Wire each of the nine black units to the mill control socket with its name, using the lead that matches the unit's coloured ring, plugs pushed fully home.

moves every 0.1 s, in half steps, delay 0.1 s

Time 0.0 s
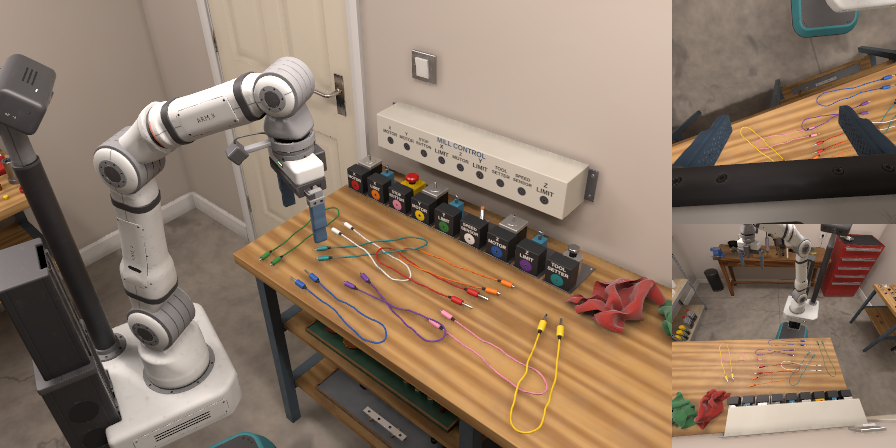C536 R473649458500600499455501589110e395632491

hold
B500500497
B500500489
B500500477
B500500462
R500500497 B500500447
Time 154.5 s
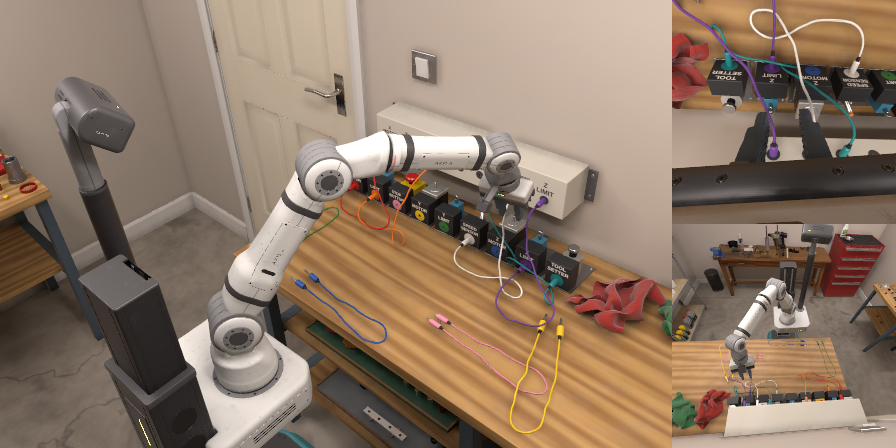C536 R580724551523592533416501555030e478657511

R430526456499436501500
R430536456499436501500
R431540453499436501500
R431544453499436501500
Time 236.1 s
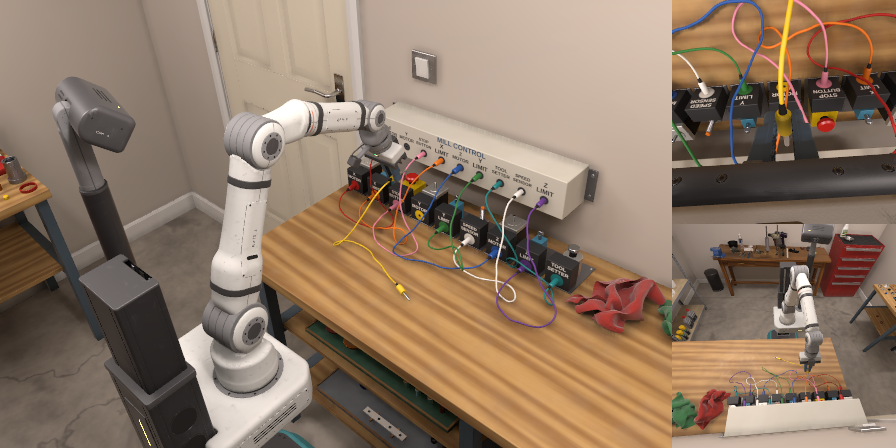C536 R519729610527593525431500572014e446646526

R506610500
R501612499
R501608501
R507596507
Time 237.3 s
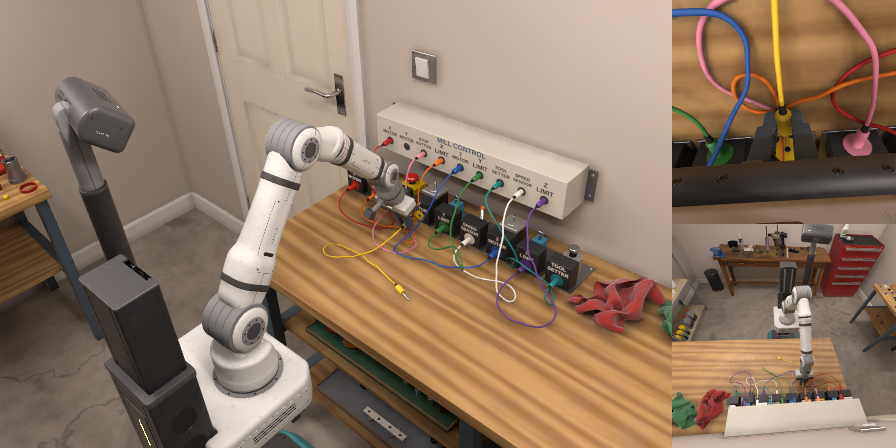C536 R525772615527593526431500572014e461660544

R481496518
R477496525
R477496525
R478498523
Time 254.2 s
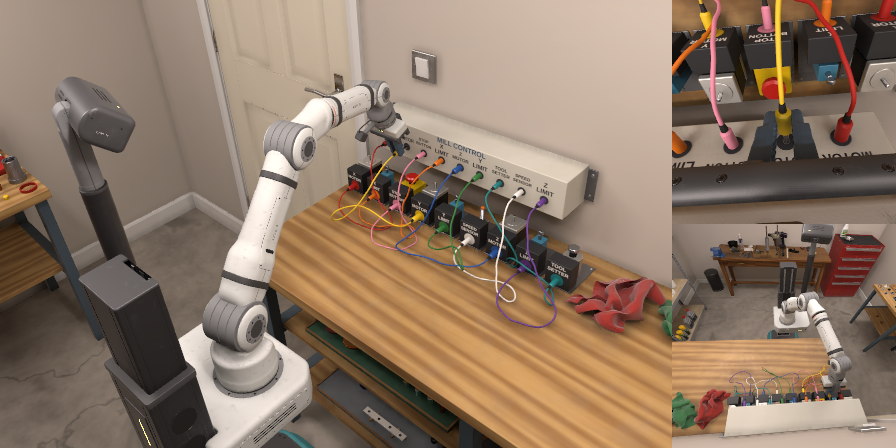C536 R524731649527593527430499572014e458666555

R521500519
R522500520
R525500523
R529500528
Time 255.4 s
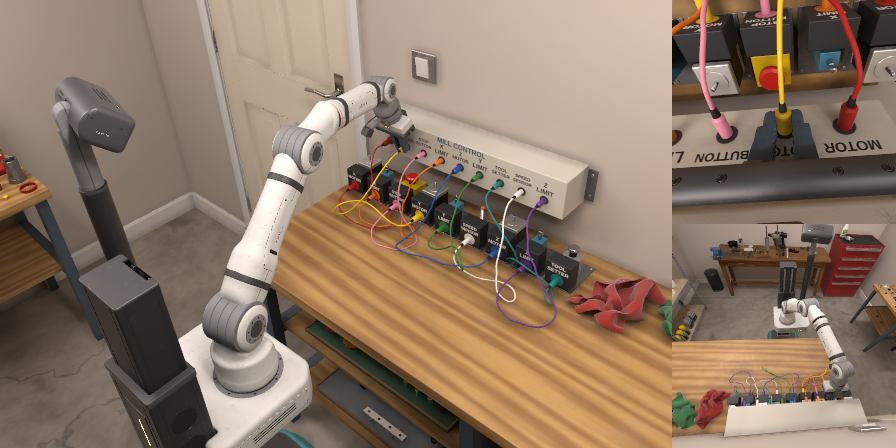C536 R527731653526593526431500572014e462672560

R496500496
hold
hold
R496500496500500500516
hold
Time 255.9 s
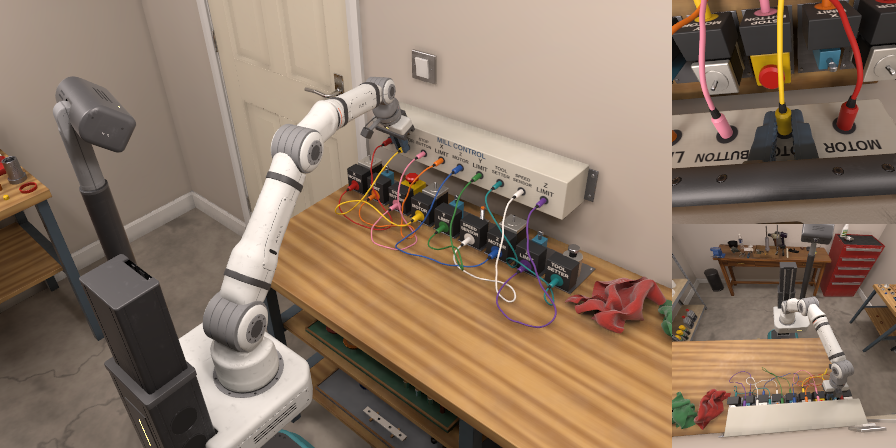C536 R527731653527593527430499572014e461670559

hold
R499498499
hold
hold
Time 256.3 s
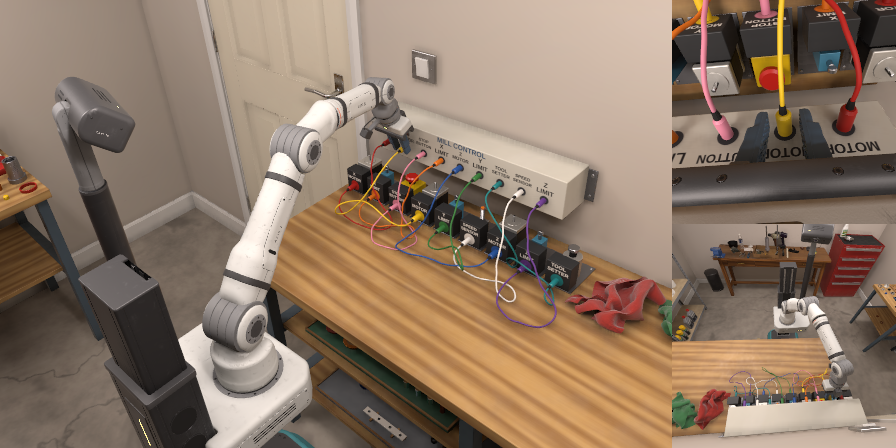C536 R527731653527593527430499572030e461670559

hold
hold
R489482488
R472464474
R452456452
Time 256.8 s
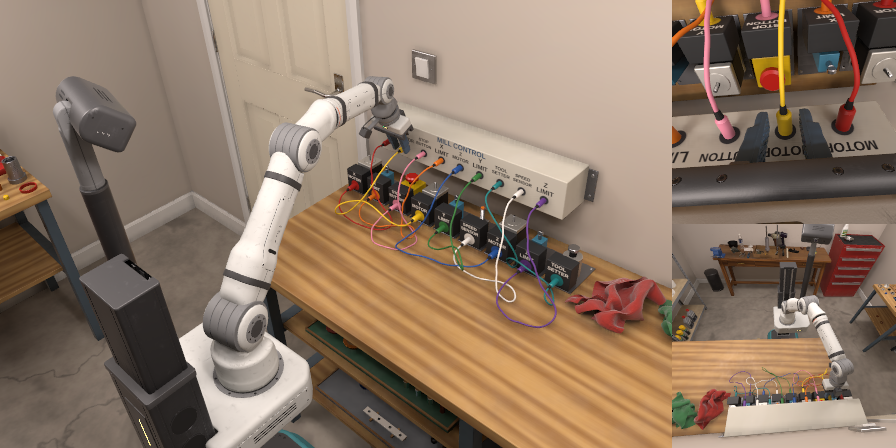C536 R526729651527593527430499572030e460669558

R435466437
R426476427497500503500
R420484421496500504500
R419484420494500505500
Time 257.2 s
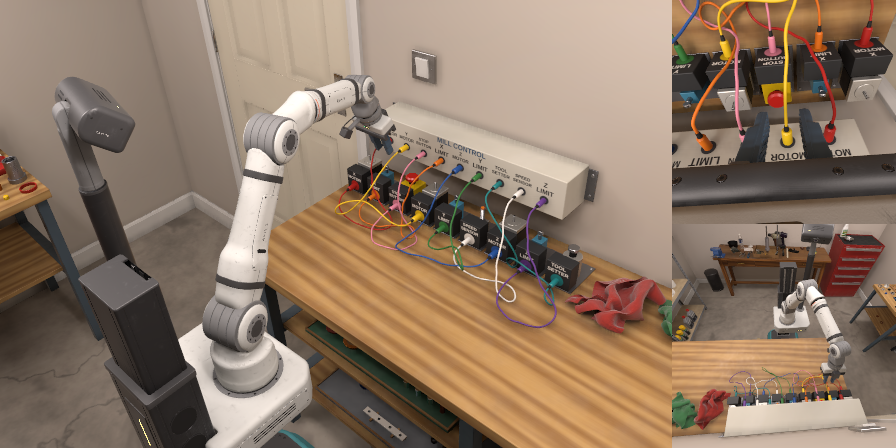C536 R512722638526593526430499572030e450655545

R417478418493500507500
R416472420490500510500
R417472418490500510500
R419472420490500510500
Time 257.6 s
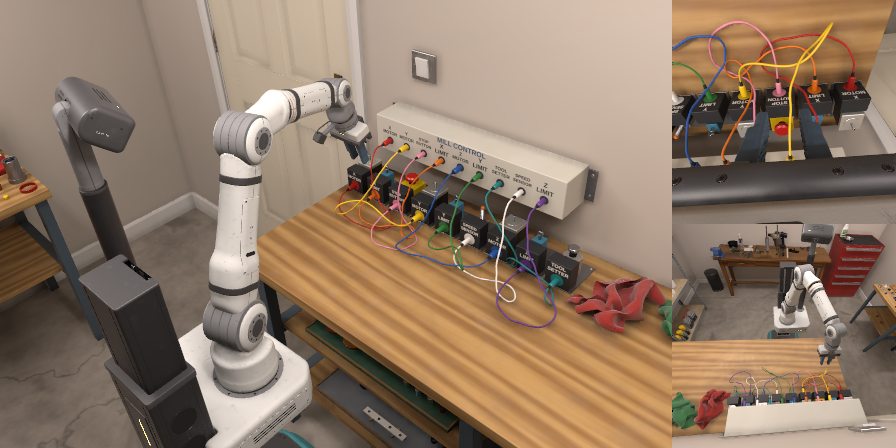C536 R494718621521595521430500572030e439645529

R417470421490500510500
R420472424490500510500
R427474429490500510500
R444478443493500507500
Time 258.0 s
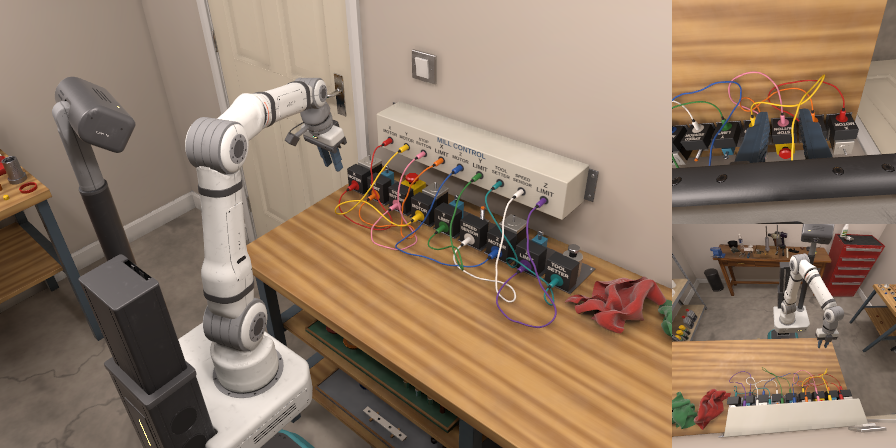C536 R477712604516598515430500572030e429640513

R461486462494500505500
R481494482
hold
hold
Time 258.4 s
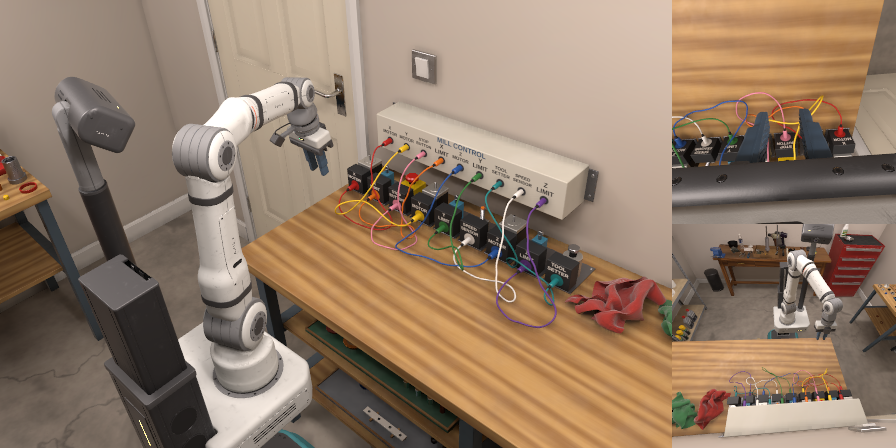C536 R470709597513598512430500572030e425639505

hold
R500498500
hold
R500498500
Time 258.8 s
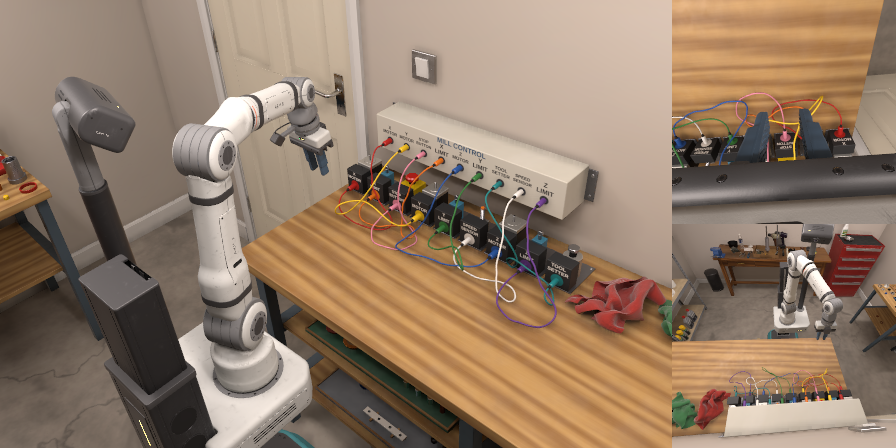C536 R470709597513598512430500572030e425639505

R500498500
hold
hold
hold
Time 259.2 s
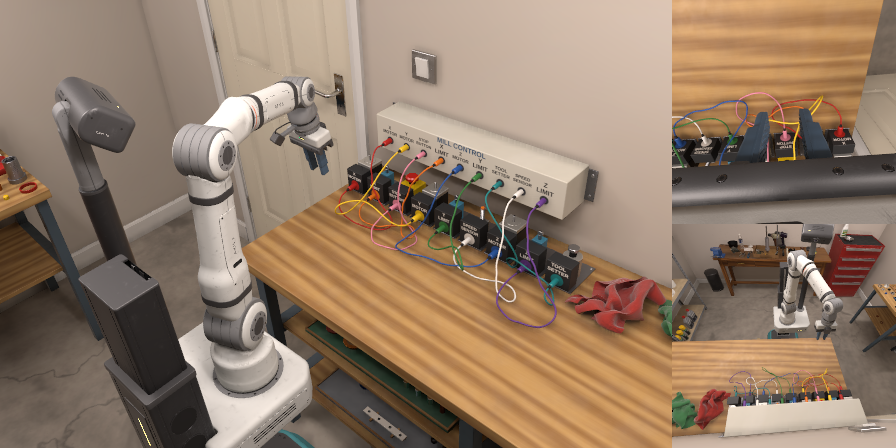C536 R470709597513598512430500572030e425639505

done
